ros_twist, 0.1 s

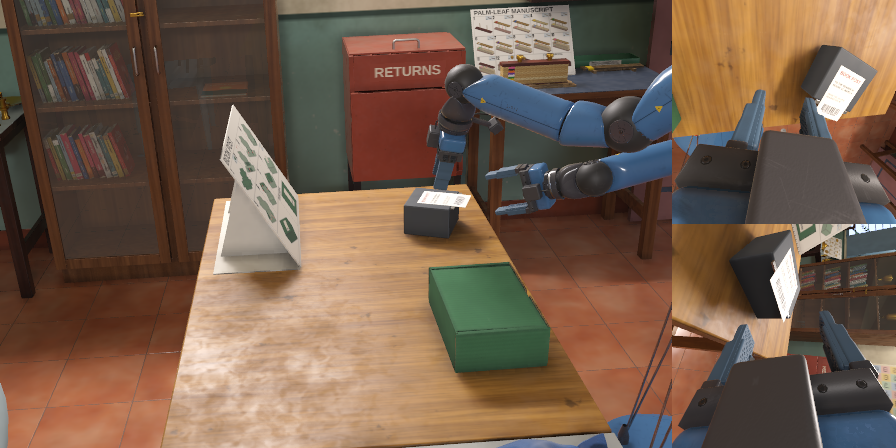R 465 -282 106, 84 -45 -31, 28 -14 95, 77. L 606 -160 195, 17 -25 -95, -4 -97 25, 42. Base. Camera 751 1404 788, 5 -91 -41, -100 -3 -4

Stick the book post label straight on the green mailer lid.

right_twist: {linear: {x: 0.065, y: -0.030, z: -0.076}, angular: {x: -0.34, y: -0.61, z: 0.00}}
right_gripper: {position: 0.037}
left_twist: {linear: {x: 0.000, y: 0.000, z: 0.000}, angular: {x: 0.00, y: 0.00, z: 0.00}}
left_gripper: {position: 0.042}
cmd_vel: {linear: {x: 0.000, y: 0.000}, angular: {z: 0.00}}
